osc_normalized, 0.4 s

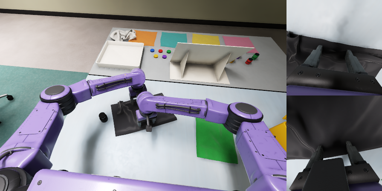R 412 20 22, 0 -1 -100, 38 -92 1, 68. L 551 81 20, 0 1 -100, 37 -93 -1, 67. Base. Head 6 54. Camera 123 7 683, 58 6 -81, 10 -100 0

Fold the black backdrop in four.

[-0.012, -0.001, -0.020, 0.000, 0.000, 0.000, -0.46, 0.035, 0.010, -0.015, 0.000, 0.000, 0.000, -0.43, 0.000, 0.000, 0.000, 0.000, 0.000]
